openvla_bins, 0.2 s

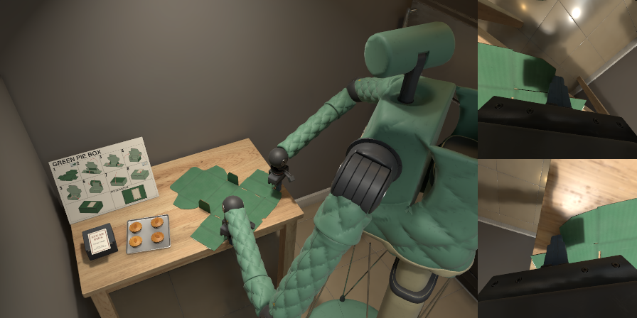R 191 141 2011, 8 71 70, -59 60 -54, 0. L -29 356 1799, -2 80 60, -59 47 -65, 0. Base. Camera 1466, -3 -75 -66

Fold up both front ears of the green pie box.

125 121 115 110 120 138 0 128 128 128 128 128 128 2 128 128 128
